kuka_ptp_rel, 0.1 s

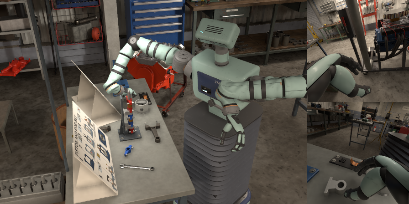R joints 89 96 -125 97 -105 109 16, 226 -551 69, -33 -44 -84, -82 58 2, 45, tips 12 10 105, 20 68 105, 6 68 105. L joints 145 90 -120 131 -144 121 -64, 450 342 336, 47 -1 -88, -1 -100 1, 38, tips 13 -14 105, 20 -65 105, 5 -64 106. Torso joints 217. Base. Camera 1229 813 1074, -56 -63 -53, -74 67 -2

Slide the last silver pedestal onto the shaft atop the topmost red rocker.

R: PTP_REL {A1 -0.17, A2 -0.15, A3 0.04, A4 -0.16, A5 0.12, A6 -0.17, A7 0.02}
R: GRIP(45.1)
L: GRIP(38.1)
